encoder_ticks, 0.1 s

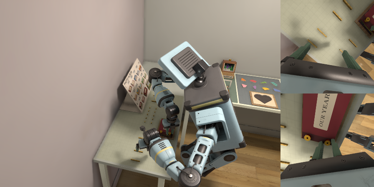R joints 120 -2 -107 121 -97 74 -167, 260 50 45, 0 0 -100, -93 -36 -1, 27. L joints 93 74 -68 131 -92 73 -12, 407 259 113, 14 -32 -94, -92 -38 -1, 106. Torso joints 400. Base. Camera 333 1130 1222, 10 -78 -61, -99 -13 0
3418,2028,834,3428,949,2890,144,27,3111,2886,1271,3537,1002,2878,1908,106,400,0,0,2048

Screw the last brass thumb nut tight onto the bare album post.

3414,2028,834,3427,946,2893,189,12,3111,2886,1271,3537,1002,2878,1908,106,400,0,0,2048
